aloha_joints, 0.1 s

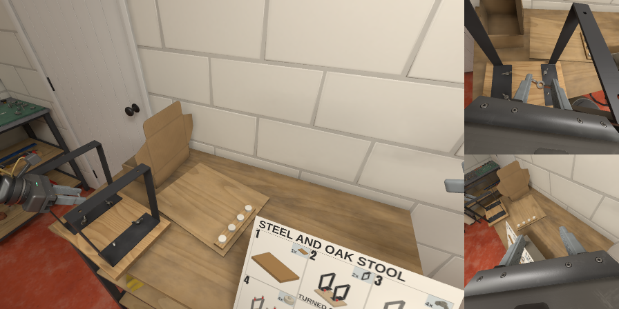R joints 134 80 -108 130 -49 12 -73, 482 -318 471, 58 58 -57, 71 -70 0, 70. L joints 91 90 -106 97 -32 20 -113, 499 542 233, 59 -44 -68, -60 -80 0, 38. Torso joints 869. Base. Camera 135 16 729, 78 14 -60, 18 -98 0
[1.586, 1.570, -1.859, 1.694, -0.560, 0.347, -1.966, 0.34, 2.331, 1.404, -1.884, 2.265, -0.852, 0.204, -1.267, 0.63, 0.869, 0.000, 0.000, 0.000]

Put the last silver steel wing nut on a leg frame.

[1.462, 1.523, -1.933, 1.643, -0.362, 0.346, -1.976, 0.25, 2.332, 1.406, -1.883, 2.268, -0.853, 0.205, -1.266, 0.63, 0.869, 0.000, 0.000, 0.000]
